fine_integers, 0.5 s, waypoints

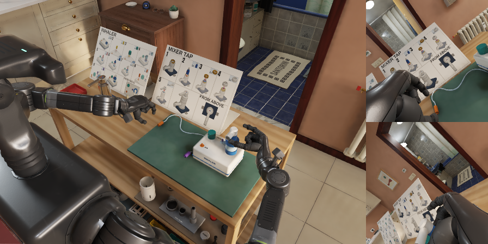R 578 -178 204, 3 100 -3, 100 -3 3, 56, tips 15 -1 125, 16 95 126, 7 43 74, -10 40 66, -21 39 60. L 495 186 153, 36 -8 -93, -92 10 -37, 23, tips 15 -21 124, 15 -73 125, 6 -44 75, -10 -40 66, -22 -39 59. Base. Camera -96 -452 883, 59 46 -66, 61 -79 -1
57763,-17807,20400,-12437,-12396,-12320,5557,1492,-149,12457,1554,9498,12587,668,4317,7393,-983,4039,6608,-2111,3936,5962,49484,18621,15316,-19117,21592,-4556,2288,1513,-2052,12443,1542,-7316,12503,609,-4364,7451,-1001,-3986,6583,-2168,-3903,5939,0,0,0

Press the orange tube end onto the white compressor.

53615,-23417,20595,-12299,-18766,-11063,5576,1505,-138,12449,1559,9516,12584,668,4356,7369,-985,4044,6620,-2083,3938,5969,53141,20043,12332,-25076,15414,-5245,2295,1538,-2076,12374,1541,-7316,12504,602,-4365,7462,-1006,-3981,6575,-2147,-3898,5942,-5,14,1
